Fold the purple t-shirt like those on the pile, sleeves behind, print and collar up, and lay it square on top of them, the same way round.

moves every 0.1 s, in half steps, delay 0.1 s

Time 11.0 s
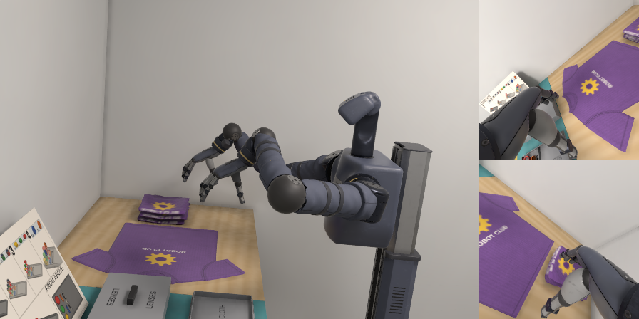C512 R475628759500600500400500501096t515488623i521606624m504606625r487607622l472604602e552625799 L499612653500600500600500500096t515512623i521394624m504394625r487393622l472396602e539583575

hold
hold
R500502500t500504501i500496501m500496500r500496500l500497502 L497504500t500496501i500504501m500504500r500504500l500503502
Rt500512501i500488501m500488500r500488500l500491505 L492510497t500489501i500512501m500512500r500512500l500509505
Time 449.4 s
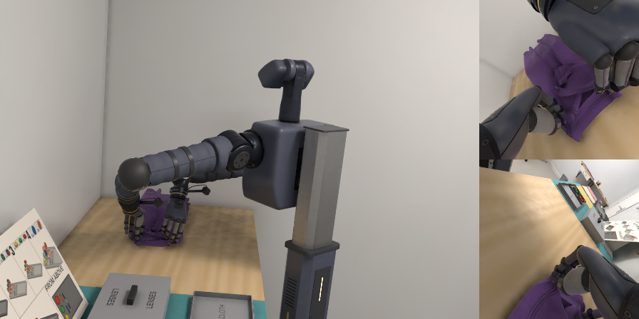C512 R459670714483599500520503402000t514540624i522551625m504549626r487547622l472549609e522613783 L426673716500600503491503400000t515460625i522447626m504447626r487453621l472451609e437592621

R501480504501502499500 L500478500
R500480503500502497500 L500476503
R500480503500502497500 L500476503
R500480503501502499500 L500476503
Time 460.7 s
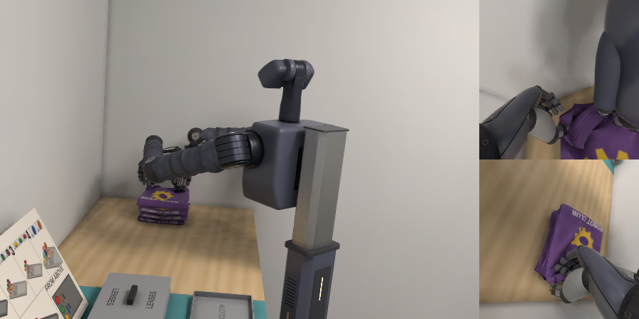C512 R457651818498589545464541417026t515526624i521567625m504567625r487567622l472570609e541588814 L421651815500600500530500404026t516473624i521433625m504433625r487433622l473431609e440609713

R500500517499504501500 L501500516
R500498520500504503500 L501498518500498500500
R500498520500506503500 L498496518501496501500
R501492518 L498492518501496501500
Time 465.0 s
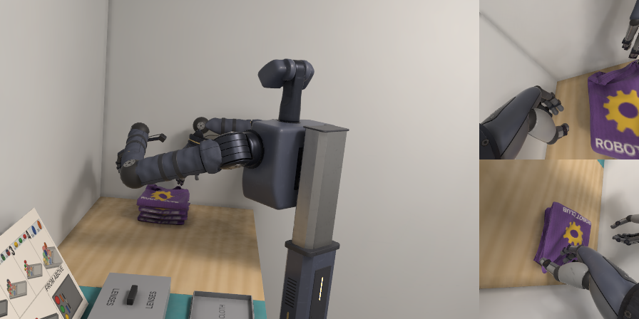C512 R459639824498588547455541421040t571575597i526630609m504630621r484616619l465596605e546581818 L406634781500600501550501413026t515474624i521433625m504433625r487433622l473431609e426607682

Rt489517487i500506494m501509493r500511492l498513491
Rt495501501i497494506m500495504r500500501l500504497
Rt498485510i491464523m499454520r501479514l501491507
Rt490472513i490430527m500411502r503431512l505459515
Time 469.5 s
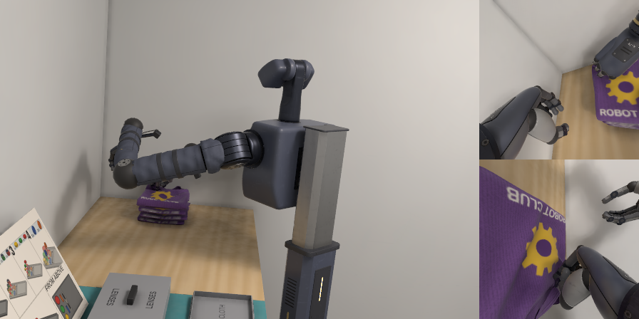C512 R429654807468582548424508436000t522544581i517548625m506543575r490540566l477539560e538595810 L403628763500600500550500414026t515474624i521433625m504433625r487433622l473431609e424603666

R495492521
R494488520
R495486518
R495486518
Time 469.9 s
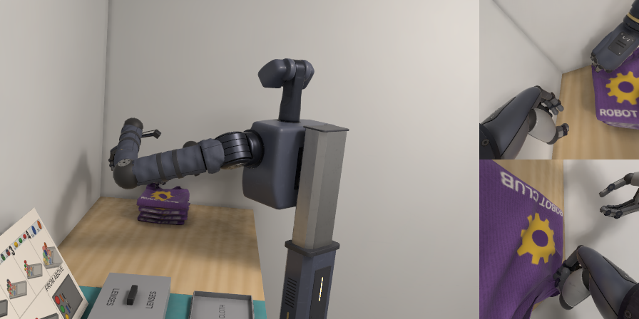C512 R428652812468582548424508435000t522544581i517548625m506543575r490540566l477539560e538595810 L402628763500600500550500414026t515474624i521433625m504433625r487433622l473431609e424603666

R494484520
R494488520
R495492521
R497498523
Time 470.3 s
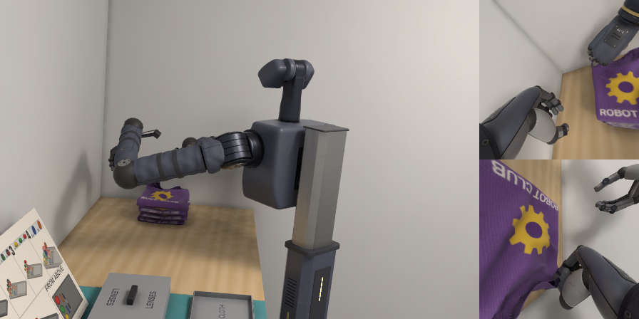C512 R427649815468582548424508435000t522544581i517548625m506543575r490540566l477539560e537594810 L403628763500600500550500414026t515474624i521433625m504433625r487433622l473431609e424603666

R497500523
R497504523
R497506523
R497506520
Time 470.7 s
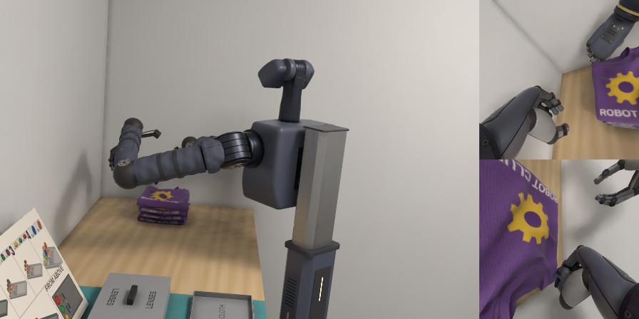C512 R426650821468582548424508435000t522544581i517548625m506543575r490540566l477539560e535595808 L403628763500600500550500414026t515474624i521433625m504433625r487433622l473431609e424603666

R497506517
R498508516
R497508514
R497506511
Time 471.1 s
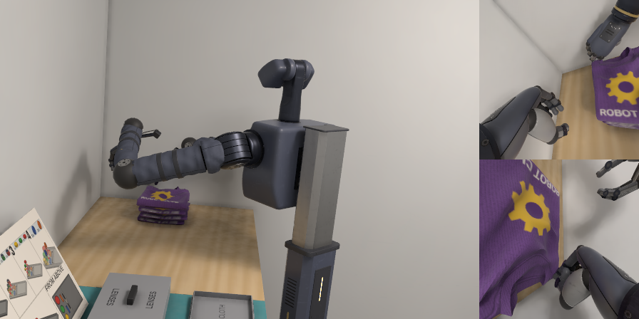C512 R425651824468582548424508435000t522544581i517548625m506543575r490540566l477539560e534596807 L402628763500600500550500414026t515474624i521433625m504433625r487433622l473431609e424603666

R497506506
R500504503
R500502503
hold
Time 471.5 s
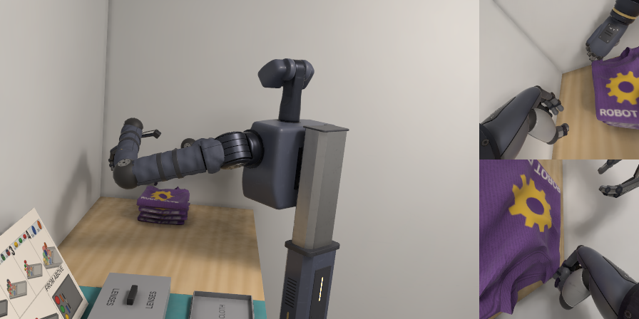C512 R425652825468582548424508435000t522544581i517548625m506543575r490540566l477539560e533597806 L402628763500600500550500414026t515474624i521433625m504433625r487433622l473431609e424603666

hold
hold
R501494499499502499500
R504484496
R504468490497500497500e505474511
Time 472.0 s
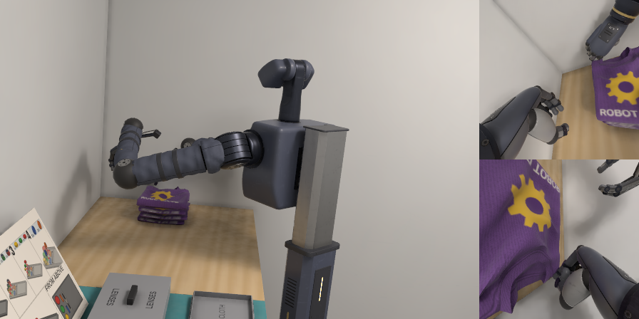C512 R425652825469582547424508436000t522544581i517548625m506543575r490540566l477539560e533597806 L402628763500600500550500414026t515474624i521433625m504433625r487433622l473431609e424603666

R507458485494500497500
R509456475492502494500
R512462469489504494500
R512470466487506493500
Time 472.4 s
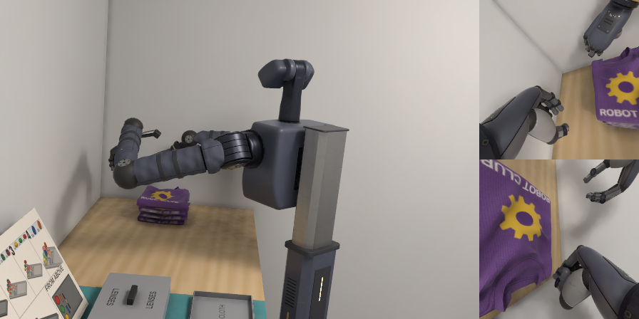C512 R427644821472585544423508436000t522544581i517548625m506543575r490540566l477539560e535592809 L403628763500600500550500414026t515474624i521433625m504433625r487433622l473431609e424604666

R512480461485508493500
R514486454482512493500
R515488449479518492500
R517488445478522494500
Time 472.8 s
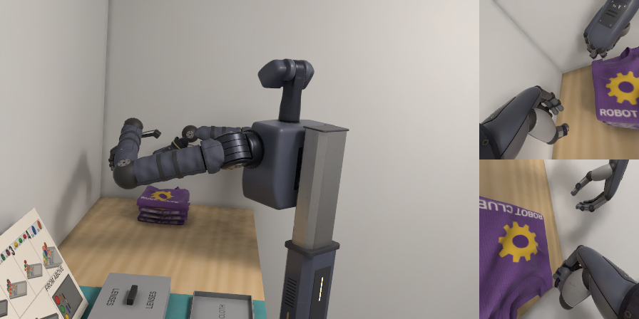C512 R430640812479591535419504442000t522544581i517548625m506543575r490540566l477539560e536589810 L402628763500600500550500414026t515474624i521433625m504433625r487433622l473431609e424604666

R517492442475524494500e507486507
R515494444476524495500e510488507
R514496448477522497500e510490507
R511498462482518498500e508498506
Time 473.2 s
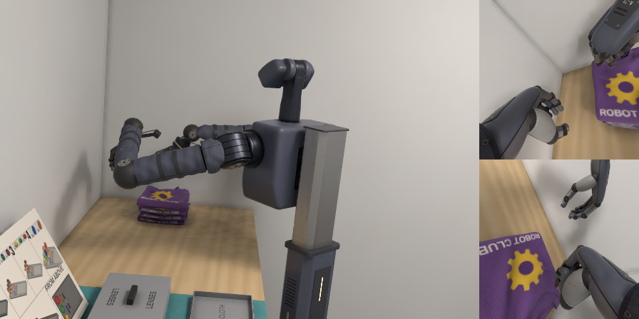C512 R434638798488597520409497458000t522544581i517548625m506543575r490540566l477539560e538586812 L403628763500600500550500414026t515474624i521433625m504433625r487433622l473431609e424604666

R508498476489512500500
hold
hold
hold
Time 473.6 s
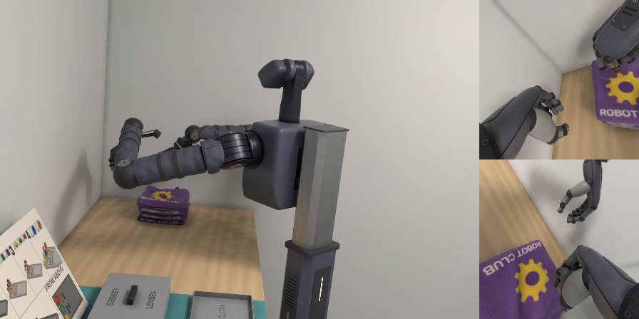C512 R435638794489598515407496464000t522544581i517548625m506543575r490540566l477539560e539586813 L403628763500600500550500414026t515474624i521433625m504433625r487433622l473431609e424604666

hold
Rt499500502i500503501
R501500499t499498518i499517504m500501511r500499505l500500501
Rt496481538i500533504m499512532r499501524l501498514
Rt495458541i502549500m498540547r498527550l499510538
Rt495448525i504538497m498559538r497554550l495543546
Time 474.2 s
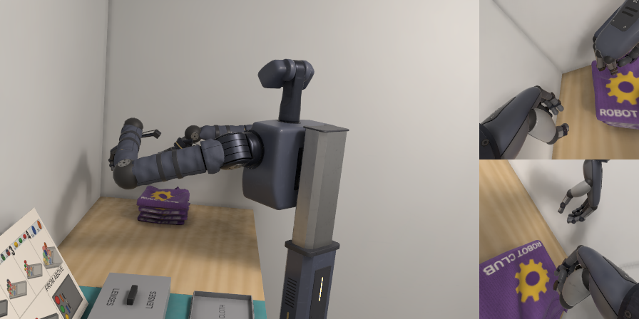C512 R435638794489598515407496463000t520542598i516563628m506544587r490538574l478538563e539586813 L403628763500600500550500414026t515474624i521433625m504433625r487433622l473431609e424604666

Rt498463508m499552519r498564530l493565528
Rt499481499i503514497m500524503l496551507
Rt500492498m500510499r500517498l499528494
Rr500507498l500510495
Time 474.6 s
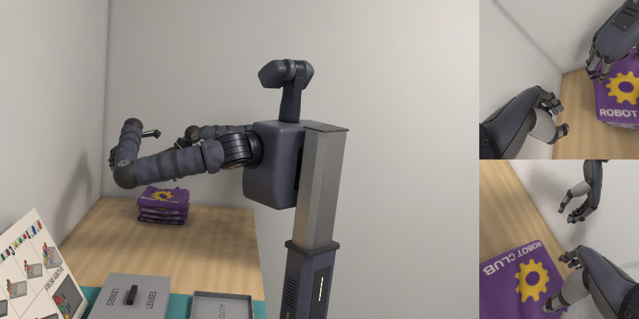C512 R435638794489598515407496463093t516492624i520598627m504603626r487600623l472594607e539586813 L402628763500600500550500414026t515474624i521433625m504433625r487433622l473431609e424604666

hold
hold
R500500497499502499500
R502500493497504497500l501500500
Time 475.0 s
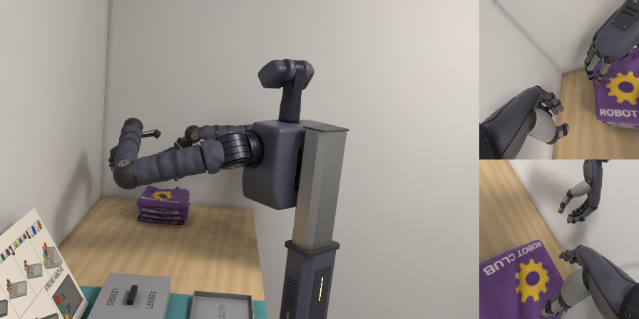C512 R435638794489598515407496463096t515488623i521604625m504606625r487607621l472604602e539586813 L402628763500600500550500414026t515474624i521433625m504433625r487433622l473431609e424604666

R503504483493510496500
R506506472489516494500
R506510466487518493500
R506514466487518493500
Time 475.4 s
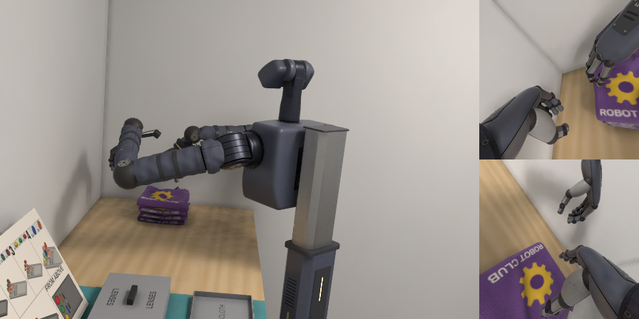C512 R436639790494599510404497472096t515488623i521604625m504606625r487607621l472604602e538586812 L402628763500600500550500414026t515474624i521433625m504433625r487433622l473431609e424604666

R506518469487518493500l499500500
R508520473492516494500
R506524478493512496500
R505526479494510500500
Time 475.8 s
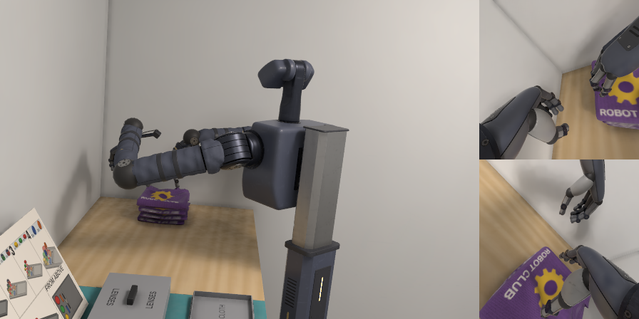C512 R437642784499600503401500483096t515488623i521604625m504606625r487607621l472604602e537587811 L402628763500600500550500414026t515474624i521433625m504433625r487433622l473431609e424604666

R503528483497508500500
R503530486497508500500
R503526489e496510496
R503520494500502500500e499502499
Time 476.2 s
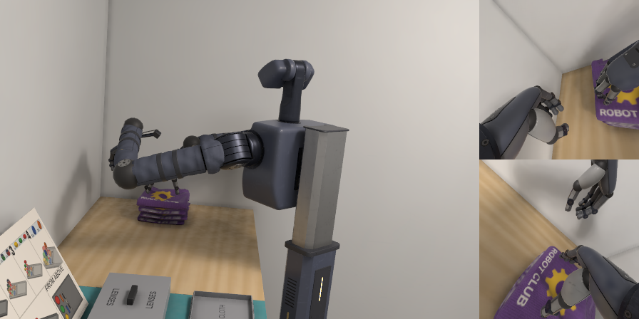C512 R438649780500600500401500490096t515488623i521604625m504606625r487607621l472604602e536590810 L403628763500600500550500414026t515474624i521433625m504433625r487433622l473431609e424604666

R501510499
hold
hold
hold
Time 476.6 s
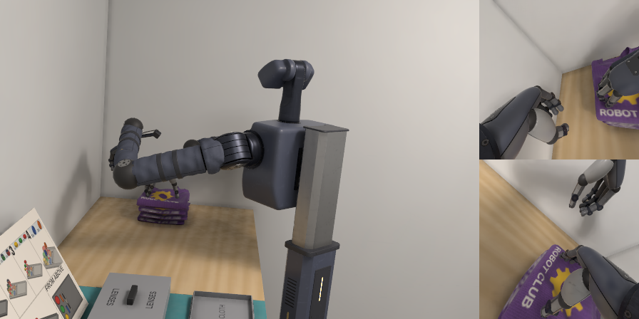C512 R438651779500600500400500491096t515488623i521604625m504606625r487607621l472604602e536591810 L402628763500600500550500414026t515474624i521433625m504433625r487433622l473431609e424604666

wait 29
R500504500499500501500
R500506500500500503500
R501510501500502503500
R503510500500502503500
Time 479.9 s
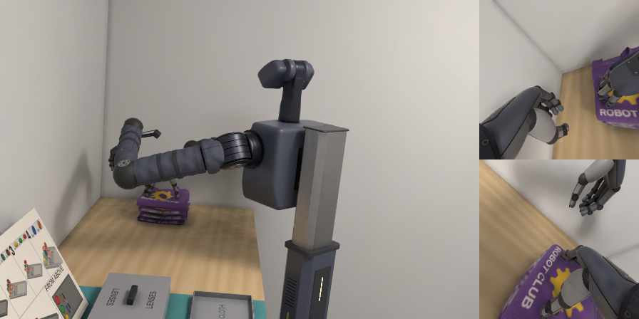C512 R438652779499600500400499491096t515488623i521604625m504606625r487607621l472604602e537591810 L402628763500600500550500414026t515474624i521433625m504433625r487433622l473431609e424604666

R503510500500500503500
R500506500500500503500
R500504500500500503500
hold
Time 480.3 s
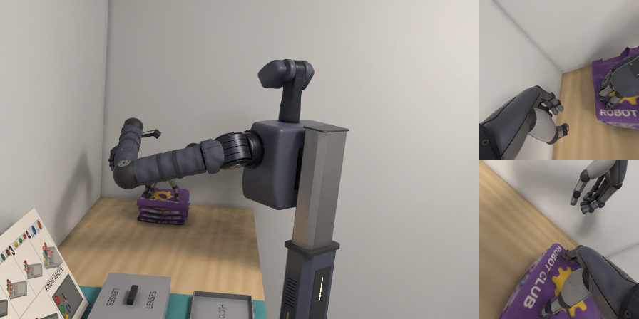C512 R438654779497600500400497492096t515488623i521604625m504606625r487607621l472604602e537593811 L403628763500600500550500414026t515474624i521433625m504433625r487433622l473431609e424604666

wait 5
R500502500
hold
hold
R500502500
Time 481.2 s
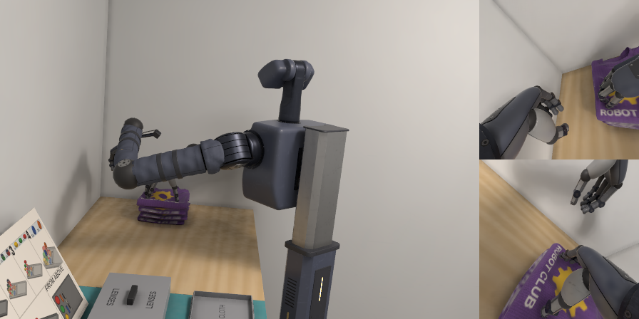C512 R438654779496600500400496491096t515488623i521604625m504606625r487607621l472604602e538593811 L402628763500600500550500414026t515474624i521433625m504433625r487433622l473431609e424604666

hold
hold
R501502499
hold
R500502500
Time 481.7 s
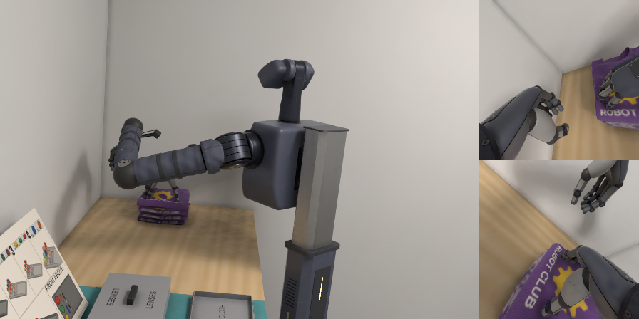C512 R438655779496600500400496491096t515488623i521604625m504606625r487607621l472604602e538594811 L402628763500600500550500414026t515474624i521433625m504433625r487433622l473431609e424604666

hold
R500502500
hold
hold
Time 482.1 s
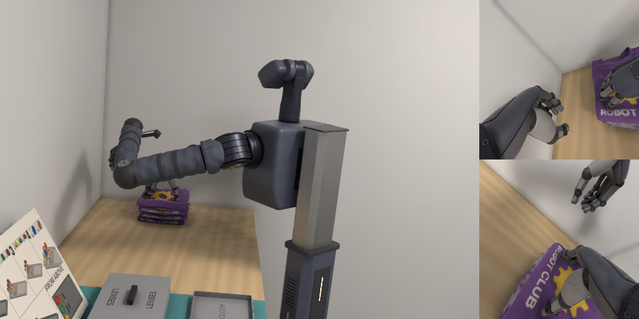C512 R438655779496600500400496491096t515488623i521604625m504606625r487607621l472604602e538594810 L403628763500600500550500414026t515474624i521433625m504433625r487433622l473431609e424604666

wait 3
R501500499
R502502496
R500502494
R500502492
hold
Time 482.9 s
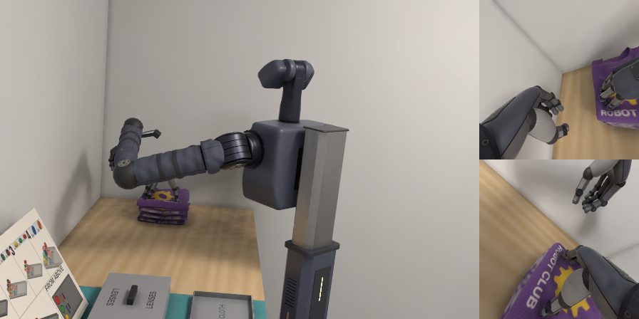C512 R438656778496600500400496492096t515488623i521604625m504606625r487607621l472604602e537594810 L403628763500600500550500414026t515474624i521433625m504433625r487433622l473431609e424604666

R500502494
R502502493
R502502493
R500500494
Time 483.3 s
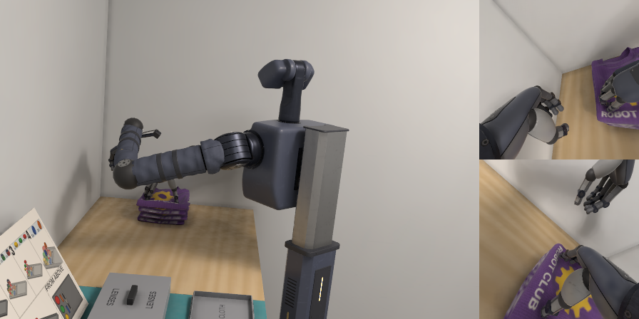C512 R438656777496600500400496491096t515488623i521604625m504606625r487607621l472604602e537594810 L403628763500600500550500414026t515474624i521433625m504433625r487433622l473431609e424604666

R502502493
R502502493
R502502493
R500500494
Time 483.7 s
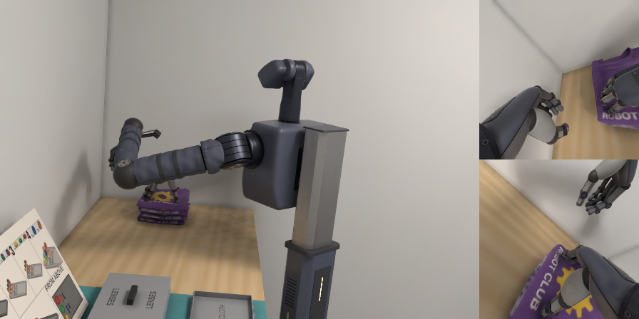C512 R438656776496600500400496492096t515488623i521604625m504606625r487607621l472604602e537595810 L403628763500600500550500414026t515474624i521433625m504433625r487433622l473431609e424604666

Ri500502499
hold
Ri500503499
hold
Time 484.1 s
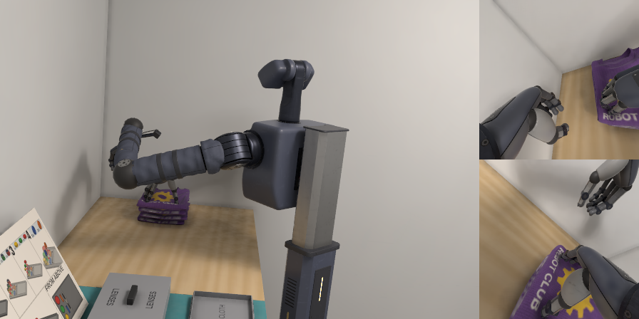C512 R438656775496600500400496491096t515488623i521603625m504606625r487607621l472604602e537595809 L403628763500600500550500414026t515474624i521433625m504433625r487433622l473431609e424604666

Ri500505498
Ri500501499
Rt500501499
Ri500501500
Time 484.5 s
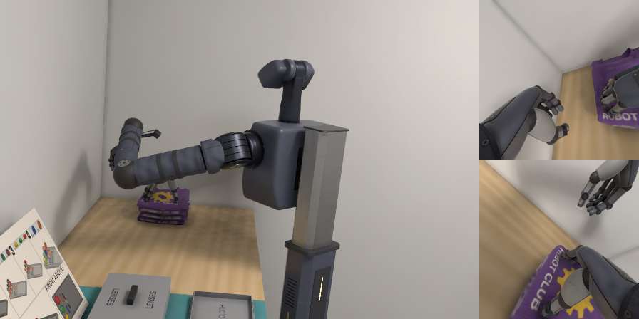C512 R438656775496600500400496491096t515488623i521603625m504606625r487607621l472604602e537595809 L403628763500600500550500414026t515474624i521433625m504433625r487433622l473431609e424604666

hold
Rt501502500
Rt501503501
Rt501504501
hold
Rt501502501
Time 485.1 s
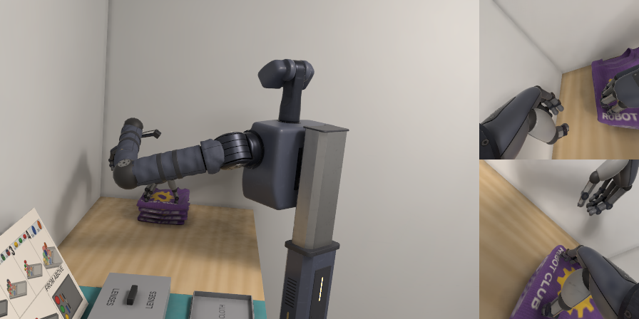C512 R438656775496600500400496491096t515491623i521606624m504606625r487607621l472604602e537595809 L403628763500600500550500414026t515474624i521433625m504433625r487433622l473431609e424604666

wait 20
Rt499500500
R500502500
R500504500
hold
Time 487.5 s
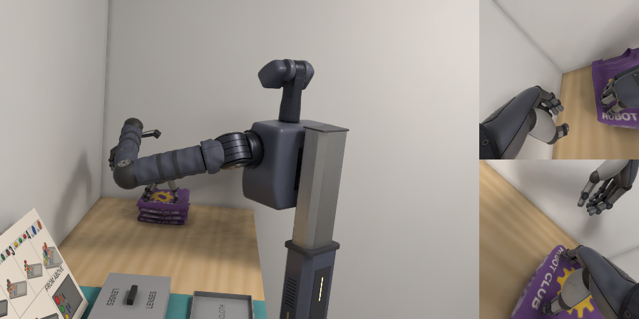C512 R438657775496600500400496491096t515492623i521606624m504606625r487607621l472604602e537595809 L403628763500600500550500414026t515474624i521433625m504433625r487433622l473431609e424604666

R500502500
R500502500t501500500
R500504500
hold
hold
